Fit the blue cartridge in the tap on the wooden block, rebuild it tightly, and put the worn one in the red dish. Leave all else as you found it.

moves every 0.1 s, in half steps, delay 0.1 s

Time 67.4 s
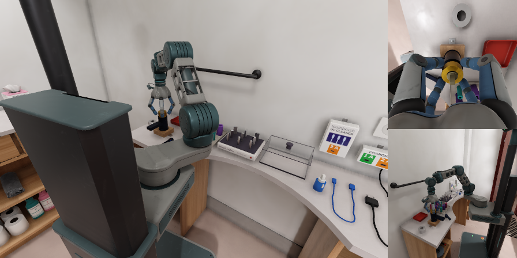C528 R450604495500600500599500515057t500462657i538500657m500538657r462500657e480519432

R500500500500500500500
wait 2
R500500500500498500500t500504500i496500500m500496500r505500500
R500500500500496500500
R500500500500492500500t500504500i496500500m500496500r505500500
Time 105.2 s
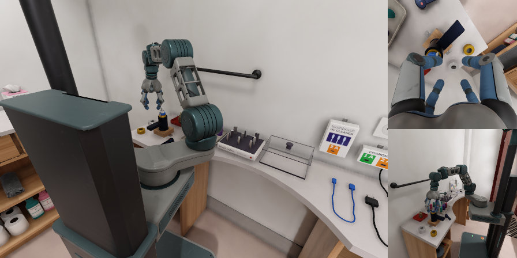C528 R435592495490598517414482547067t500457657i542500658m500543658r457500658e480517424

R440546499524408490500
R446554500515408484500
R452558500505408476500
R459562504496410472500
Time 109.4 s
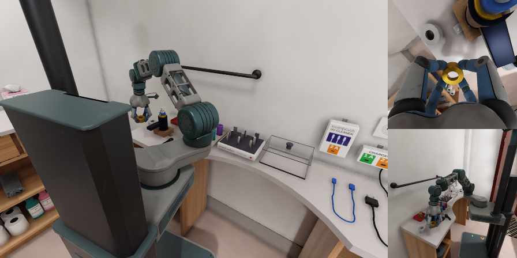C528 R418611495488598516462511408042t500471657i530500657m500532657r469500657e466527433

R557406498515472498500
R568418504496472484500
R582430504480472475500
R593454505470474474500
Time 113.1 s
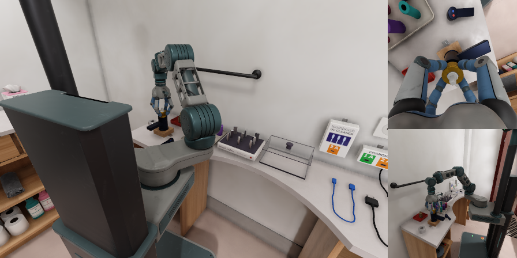C528 R450604495500600500409500542042t500471657i530500657m500531657r470500657e481521432

R499502502500608500500t500519492i471501485m499470485r530501485
R499502502500606500500i471501485m499470485r530501485e499508502
R499502502500606500500i471501485m499470485r530501485
R499502502500608500500i471501485m499470485r530501485
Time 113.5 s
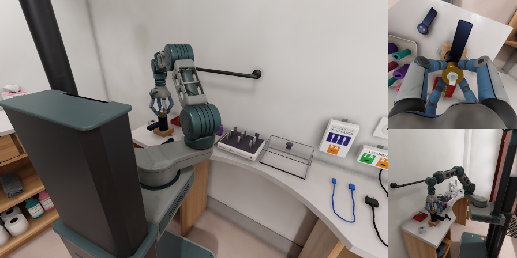C528 R450604495500600500466500594042t500471657i530500657m500531657r470500657e480521432

R501502502499608502500i471501485m499470485r530501485
R501502502499608502500i471501485m499470485r530501485
R501502502500608500500i471501485m498470485r530501485
R501502502500606500500i471501485m498470485r530501485
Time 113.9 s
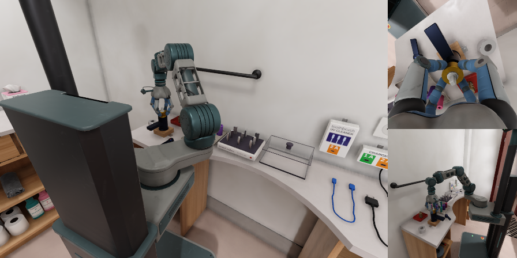C528 R450604495500600500534500594042t500471657i530500657m500531657r470500657e480521432

R501502502500606500500i471501485m498470485r530501485e502506499
R502502501500608500500i471501485m498470485r530501485
R502502501500608500500i471501485m498470485r530501485
R502502501500608500500i471501485m498470485r530501485
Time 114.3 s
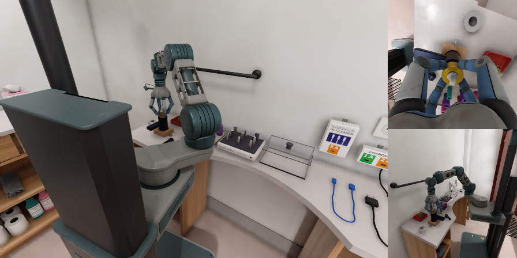C528 R449604495500600500594500533042t500471657i530500657m500531657r470500657e480521432

R502502501500608500500i471501485m498470485r530501485
R502502499500608500500t500518492i471501485m498470485r530501485
R502502499500608500500i471501485m498470485r530501485e503506497
R502502499500600500500i471501485m498470485r530501485
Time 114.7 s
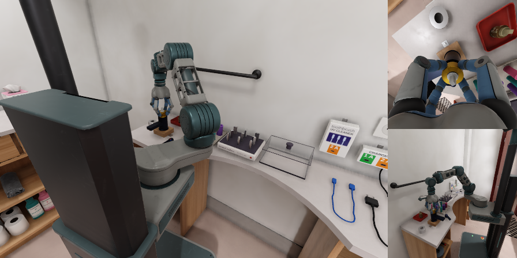C528 R449604495500600500590500456042t500471657i530500657m500531657r470500657e480520432

R502502499500562500500i471501485m498470485r530501485
R502502499500524500500i471501485m498470485r530501485
Ri471501485m498470485r530501485
Ri471501485m498470485r530501485
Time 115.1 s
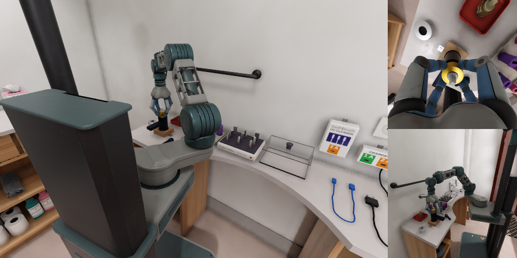C528 R450604495500600500566500425042t500470657i530500657m500531657r470500657e480521432

Rt500514495i477501490m499477490r523501490
R502502499500496500500t500505498i492500497m499492497r508500497
R502502499500494500500t500499500i501500500m500501500r499500500
R502502499500492500500t500497500i503500500m500503500r497500500
R501502498500488500500t500495500i505500500m500505500r495500500
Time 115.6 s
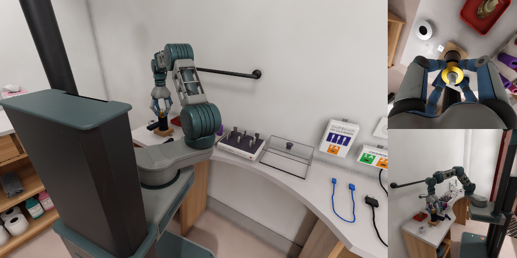C528 R450604495500600500568501427045t500469657i532500657m500533657r468500657e480521432

R501502498500468500500t500493500i506500500m500506500r494500500
R500500500500444500500t500494500m500504500
R500498500500418500500t500497500r498500500
R500500500500400500500i501500500
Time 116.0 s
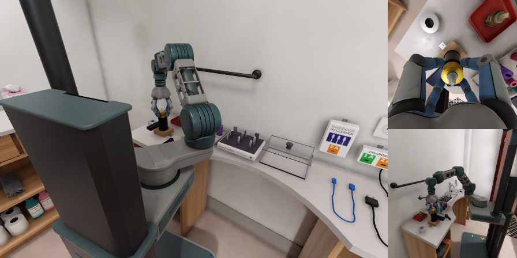C528 R450604495500600500583500444057t500462657i537500657m500538657r463500658e480521432

R500500500501390498500
R500500500501388498500e499506498
R500498500500388500500
R500498500500388500500
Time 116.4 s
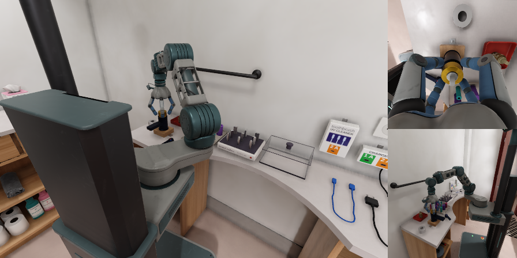C528 R450604495500600500596500528058t500462657i538500657m500538657r462500658e480521432

R500498500500388500500
R500500500498388499500
R500500500500388500500
R500500500500388500500
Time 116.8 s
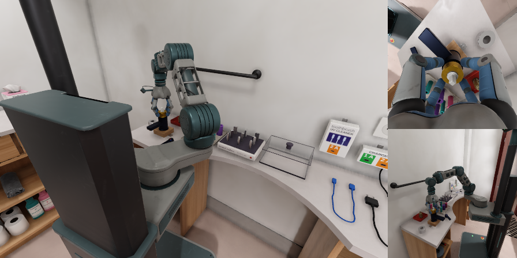C528 R450604495500600500544500590058t500462657i538500657m500538657r462500658e480521432

R501500498501388498500e498506499
R500500500501388498500
R500500500500388500500
R500500500500388500500
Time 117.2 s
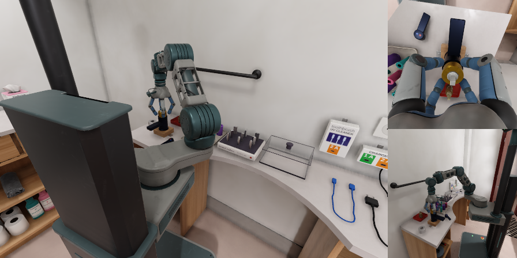C528 R450604495500600500464500593058t500462657i538500657m500538657r462500658e480521431

R500500500500390500500
R500498500500390500500
R500498500501388498500e498506499
R500500500501388498500
